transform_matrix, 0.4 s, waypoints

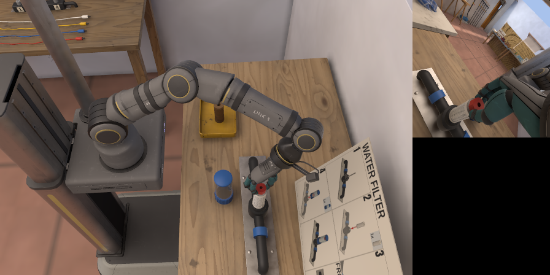R 463 -169 177, 0 -1 -100, -97 -23 0, 21, tips 12 21 105, 18 54 106, 4 54 105. Base. Camera 364 -583 1053, -4 55 -83, 100 -2 -6
matrix: 0.229 -0.973 0.005 0.463 -0.973 -0.229 -0.012 -0.169 0.013 -0.002 -1.000 0.177; gripper: 0.021; thumb: 0.012 0.021 0.105; index: 0.018 0.054 0.106; middle: 0.004 0.054 0.105
base: 0.000 0.000 0.000

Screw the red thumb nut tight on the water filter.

matrix: 0.082 -0.997 -0.002 0.462 -0.997 -0.082 -0.003 -0.170 0.003 0.002 -1.000 0.179; gripper: 0.025; thumb: 0.014 0.018 0.105; index: 0.018 0.057 0.106; middle: 0.003 0.056 0.105
